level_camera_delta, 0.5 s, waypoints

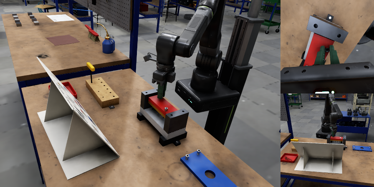R 121 486 817, 0 100 0, 53 0 85, 12. Base. Camera 624, 3 51 86, 100 -6 0

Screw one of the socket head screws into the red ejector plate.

R500498500500637501496 B500500500
